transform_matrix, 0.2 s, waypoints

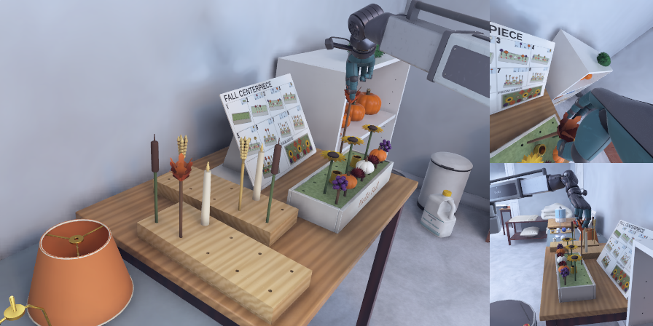R 405 -605 295, -12 -1 -99, 0 -100 1, 37, tips 15 17 122, 24 70 123, 6 69 123, -8 30 73, -18 32 66. Base. Camera 509 574 579, 14 -89 -42, -98 -19 9
matrix: 0.993 0.001 -0.118 0.405 0.000 -1.000 -0.005 -0.605 -0.118 0.005 -0.993 0.295; gripper: 0.037; thumb: 0.015 0.017 0.122; index: 0.024 0.070 0.123; middle: 0.006 0.069 0.123; ring: -0.008 0.030 0.073; little: -0.018 0.032 0.066
base: 0.000 0.000 0.000

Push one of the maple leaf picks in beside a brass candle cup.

gripper: 0.022; thumb: 0.016 0.020 0.122; middle: 0.006 0.067 0.122; little: -0.017 0.032 0.066
